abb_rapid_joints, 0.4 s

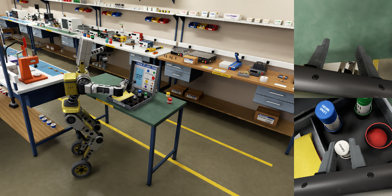R joints 89 30 -96 101 53 -61 62, 558 -48 72, 61 22 -76, 33 -94 0, 24. L joints 145 79 -109 120 118 -115 61, 291 339 252, 0 0 -100, 26 -97 0, 51. Torso joints 316. Base. Camera 6 -1975 1019, 30 85 -44, 95 -31 5
T_ROB_R: MoveAbsJ [89.3,30.4,-96.3,100.7,53.1,-60.6,62.2], vmax, fine, tool0;
T_ROB_R: g_MoveTo 23.6;
T_ROB_L: MoveAbsJ [145.5,78.6,-108.9,119.8,118.3,-115.2,60.8], vmax, fine, tool0;
T_ROB_L: g_MoveTo 50.5;
Set_torso [316.0];
Set_base [0.0,0.0,0.0];

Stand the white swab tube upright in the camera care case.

T_ROB_R: MoveAbsJ [89.2,30.4,-96.3,100.7,52.9,-60.6,62.2], vmax, fine, tool0;
T_ROB_R: g_MoveTo 37.6;
Set_base [-0.2,0.0,0.0];
